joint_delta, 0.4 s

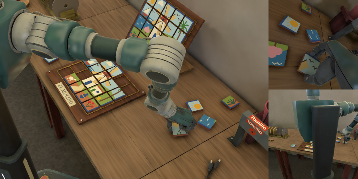R joints 32 99 -97 109 6 -44 140, 237 -559 847, 1 0 -100, 44 -90 1, 53, tips 15 11 125, 23 80 125, 6 80 125, -10 40 64, -21 39 58. Torso joints 806. Base. Camera -566 -641 1848, 67 23 -71, 33 -95 1

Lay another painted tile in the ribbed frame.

R511526562607555429408484t501513499i500492500m500492499r500500496l501501496 B500500500
